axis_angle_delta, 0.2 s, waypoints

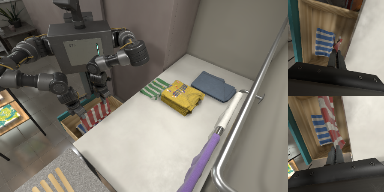R 435 -90 893, -8 14 -99, 86 51 0, 4. L 353 46 892, 0 0 -100, 86 51 0, 5. Base. Camera 1065 51 1649, -65 25 -72, 32 95 4

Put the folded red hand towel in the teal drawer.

right position: -0.2 -0.1 -3.1; rotation: 0.10 -0.97 0.22 0.2; gripper: 0.1
left position: -0.2 -0.1 -3.1; rotation: -0.59 -0.70 0.40 0.2; gripper: 0.0
base: 0.0 0.0 0.0
